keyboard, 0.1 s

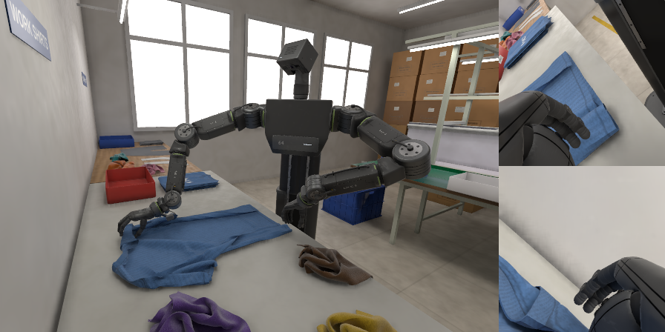R -444 484 824, -43 87 -25, -75 -50 -43, 37, tips 13 15 104, 18 64 105, 4 64 105, -11 64 103, -23 67 92. L 191 442 871, 0 100 0, 57 0 -82, 35, tips 13 -15 104, 18 -64 106, 3 -63 105, -11 -64 103, -23 -66 92. Base. Camera 514, 1 24 97, 100 -3 0

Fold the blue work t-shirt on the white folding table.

R> d1 f1 x2 thumb 0 2 0 ring 0 -4 0 little 0 -5 0
